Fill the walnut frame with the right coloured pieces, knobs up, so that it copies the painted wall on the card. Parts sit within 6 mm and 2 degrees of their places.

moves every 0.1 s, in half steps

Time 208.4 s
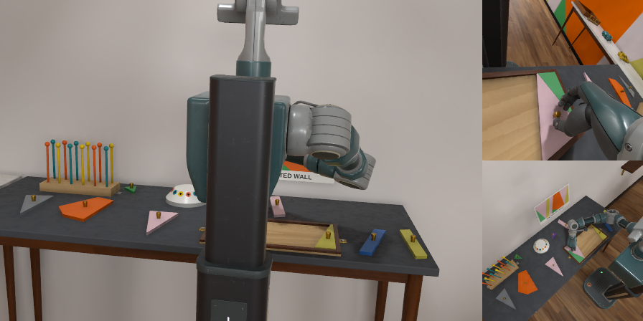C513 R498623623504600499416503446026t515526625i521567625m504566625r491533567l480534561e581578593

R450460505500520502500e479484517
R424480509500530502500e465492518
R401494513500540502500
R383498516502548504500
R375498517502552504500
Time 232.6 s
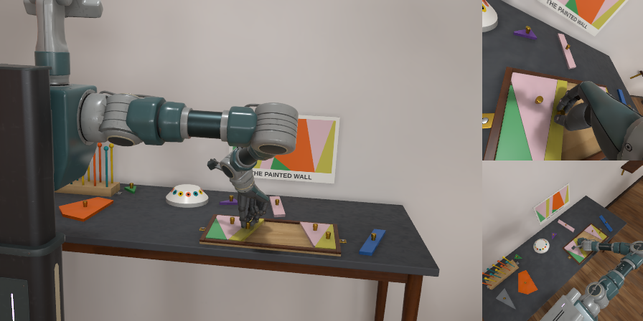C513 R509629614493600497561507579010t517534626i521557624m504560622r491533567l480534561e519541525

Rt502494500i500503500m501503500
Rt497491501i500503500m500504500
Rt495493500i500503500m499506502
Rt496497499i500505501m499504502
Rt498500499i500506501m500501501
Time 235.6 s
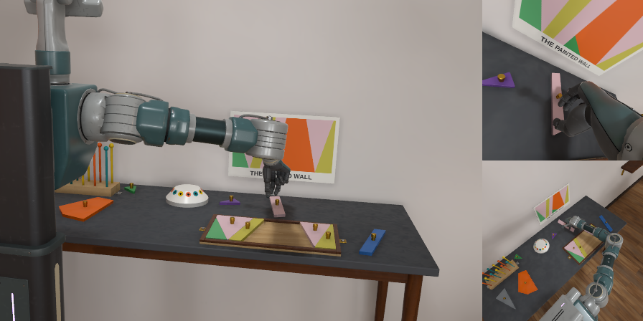C513 R530619666498600499542502591025t515526625i521567625m504566625r491533567l480534561e517553560

R534502584504490496500e468520586
R524506564504492496500
R515512537504494496500
R507516518
hold
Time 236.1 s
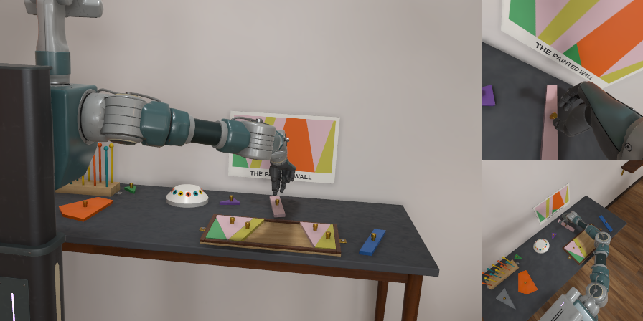C513 R536622679500600501537499593025t515526625i521567625m504566625r491533567l480534561e510557575

hold
hold
hold
R498510498
R498522496
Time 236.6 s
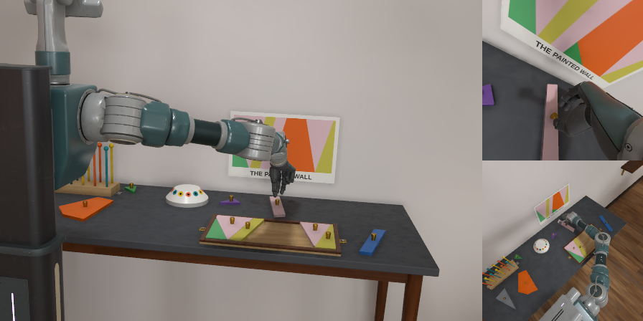C513 R536623679501600501537499593025t515526625i521567625m504566625r491533567l480534561e510558576

R496528496
R496528496
R496524496
R498516498
R498506500
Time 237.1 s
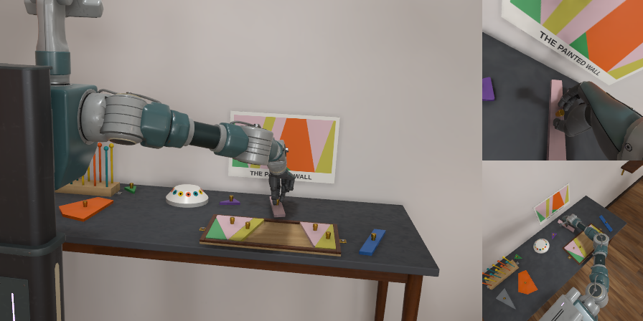C513 R536630678501600501537499593025t515526625i521567625m504566625r491533567l480534561e509561577

R496502498
hold
hold
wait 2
Rt499506500i501497500m500496500
Ri501495499m500493497
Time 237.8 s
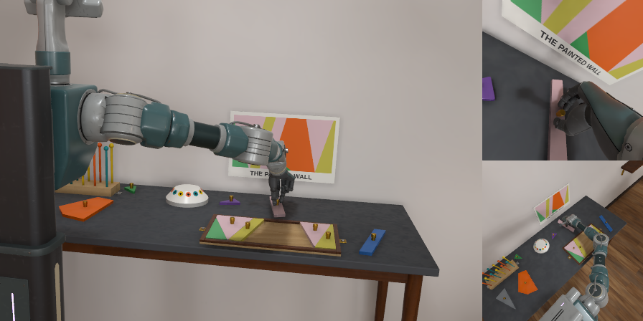C513 R536631678501600501537499593020t515529625i522565625m504564625r491533567l480534561e509561577

Rt499507500i501495499m500493497
Rt500508499i500495499m500494497
Rt501507499i499496499m500495498
Rt502509498i499496499m500495498
Rt501509498i500496499
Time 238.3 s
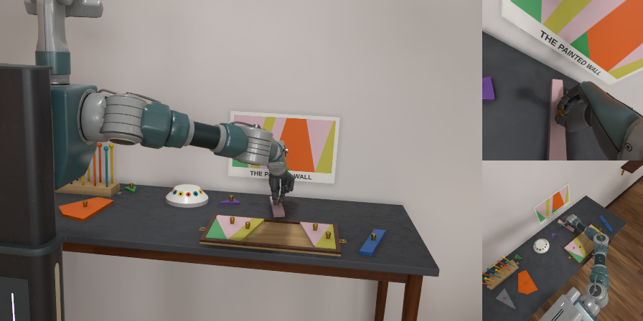C513 R536631678501600501537499593007t515536625i521559624m504558622r491533567l480534561e509561577

Rt501510498
Rt500510498
Rt500511497
Rt500513496
hold
R498496498
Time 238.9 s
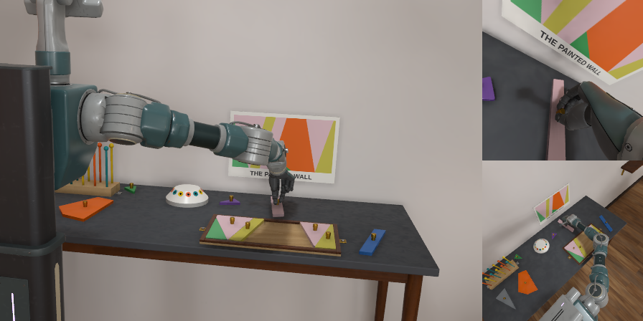C513 R536631678501600501537499593006t515538625i522559624m504559623r491533567l480534561e509561577

R498488498
R498476498
R496452496
R496434496
R498434496
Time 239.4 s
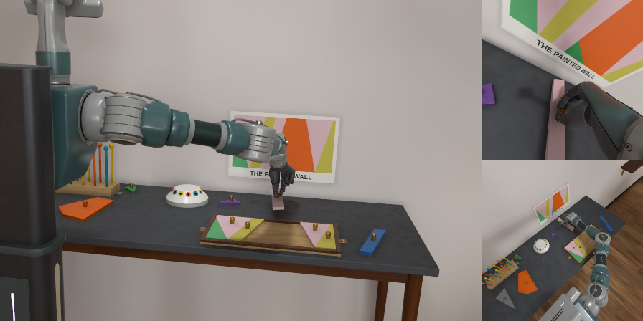C513 R536624678501600501537499593006t515538625i522559624m504559623r491533567l480534561e510558575

R498450498
R496472498
R498488498
hold
hold
